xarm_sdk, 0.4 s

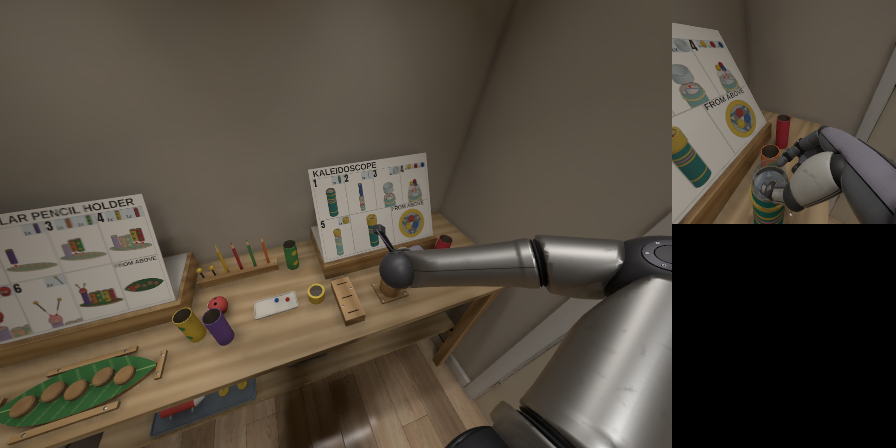R 474 -330 188, 69 -4 -72, -6 -100 0, 12, tips 13 22 104, 13 56 105, 6 36 61, -9 33 55. Base. Head -19 39. Camera 131 -30 639, 73 -25 -64, -32 -95 0
arm.set_servo_cartesian([474.2, -330.4, 187.5, 179.8, -43.6, -3.0])
arm.set_gripper_position(122)
arm.move_thumb(12.8, 22.2, 104.4)
arm.move_index(12.6, 56.2, 105.0)
arm.move_middle(5.6, 36.5, 60.8)
arm.move_ring(-8.7, 33.5, 54.7)
base.move(0.0, 0.0, 0.0)
head.move(-18.8, 39.4)

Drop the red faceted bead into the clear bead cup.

arm.set_servo_cartesian([480.9, -283.4, 203.7, 179.9, -43.7, -0.3])
arm.move_thumb(12.6, 22.3, 104.4)
arm.move_index(12.5, 56.2, 105.0)
arm.move_middle(5.6, 36.4, 61.9)
arm.move_ring(-8.7, 33.8, 54.3)
base.move(0.0, -0.1, 0.0)
